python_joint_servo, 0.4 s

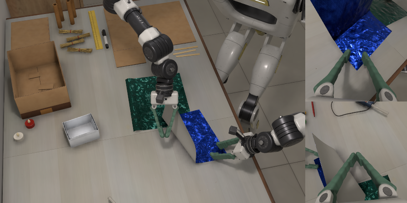R joints 128 18 -105 93 -49 -21 -52, 710 -20 99, 49 31 -82, 53 -85 0, 0. L joints 100 44 -79 86 -52 18 -138, 619 163 21, 3 -71 -70, -100 -4 0, 40. Torso joints 332. Camera 1562 523 1422, -55 -38 -75, -55 84 -3
right.servo_j([2.231, 0.310, -1.832, 1.617, -0.856, -0.360, -0.903])
right.gripper.move(0.000)
left.servo_j([1.747, 0.775, -1.385, 1.507, -0.911, 0.313, -2.411])
left.gripper.move(0.040)
torso.move(0.332)

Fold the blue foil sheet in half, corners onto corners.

right.servo_j([2.260, 0.269, -1.790, 1.766, -0.976, -0.433, -0.718])
left.servo_j([1.742, 0.774, -1.387, 1.507, -0.906, 0.306, -2.414])
